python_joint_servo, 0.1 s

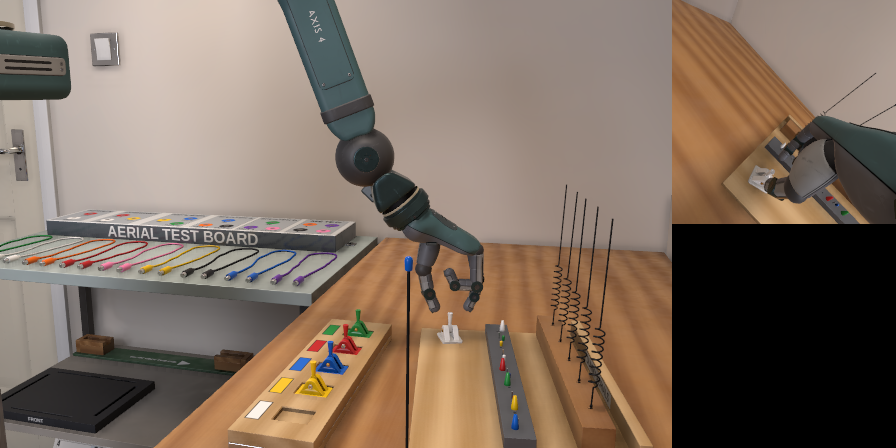R joints 65 74 86 -18 4, 333 -551 63, 5 -1 -100, 36 -93 3, 18, tips 15 24 125, 15 70 125, 7 43 74. Torso joints 865. Base. Camera -522 -756 342, 90 40 -19, 40 -92 -1
arm.servo_j([1.139, 1.290, 1.498, -0.321, 0.074])
arm.gripper.move(0.018)
arm.move_thumb(0.015, 0.024, 0.125)
arm.move_index(0.015, 0.070, 0.125)
arm.move_middle(0.007, 0.043, 0.074)
torso.move(0.865)
base.move(0.000, 0.000, 0.000)

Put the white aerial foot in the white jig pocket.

arm.servo_j([1.133, 1.311, 1.481, -0.333, 0.001])
arm.move_thumb(0.015, 0.023, 0.124)
